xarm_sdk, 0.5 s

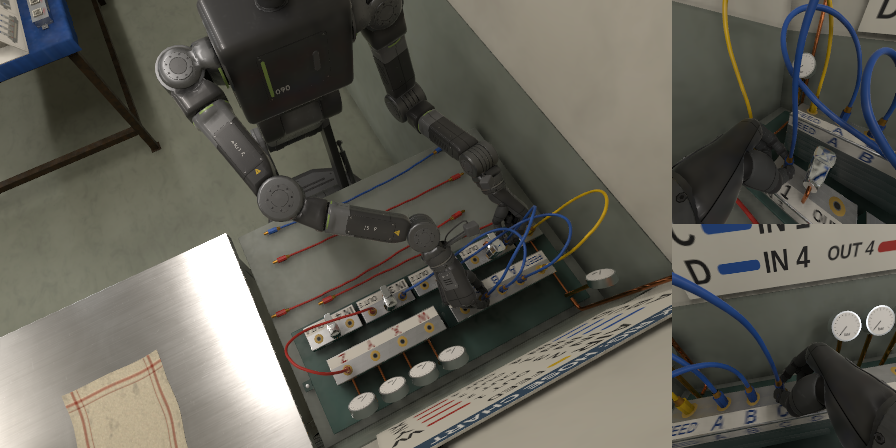R 653 180 138, 33 61 -72, 91 -41 8, 0, tips 15 37 124, 16 59 125, 7 45 62, -10 44 55, -22 42 50. L 550 333 68, 59 -38 -71, -61 -79 -8, 0, tips 15 -36 124, 17 -58 125, 7 -45 63, -10 -43 56, -22 -42 51. Base. Camera 709 -151 1076, -36 10 -93, 42 90 -7
right.set_servo_cartesian([653.1, 180.5, 137.8, 173.9, -43.9, 70.2])
right.set_gripper_position(0)
right.move_thumb(15.0, 37.1, 123.6)
right.move_index(16.2, 59.0, 125.0)
right.move_middle(6.7, 44.9, 62.4)
right.move_ring(-10.0, 43.5, 55.4)
right.move_little(-22.1, 42.3, 50.3)
left.set_servo_cartesian([550.1, 333.0, 68.4, -173.6, -44.1, -42.5])
left.set_gripper_position(3)
left.move_thumb(15.1, -36.2, 123.6)
left.move_index(16.7, -58.0, 125.0)
left.move_middle(6.9, -45.0, 62.8)
left.move_ring(-10.1, -43.4, 55.6)
left.move_little(-21.8, -41.7, 50.8)
base.move(0.0, 0.0, 0.0)

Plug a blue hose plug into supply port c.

right.set_servo_cartesian([654.5, 179.3, 131.8, 178.4, -44.1, 67.2])
right.move_thumb(20.0, 73.2, 103.6)
right.move_index(23.2, 22.0, 103.0)
right.move_middle(6.7, 44.8, 62.5)
right.move_ring(-10.2, 43.4, 55.6)
right.move_little(-21.7, 42.3, 50.2)
left.set_servo_cartesian([548.3, 332.7, 53.6, -174.6, -44.1, -41.7])
left.set_gripper_position(0)
left.move_thumb(20.1, -73.2, 103.6)
left.move_index(23.7, -21.0, 103.0)
left.move_middle(6.9, -44.7, 63.4)
left.move_ring(-10.3, -43.6, 55.2)
left.move_little(-21.4, -41.7, 50.8)
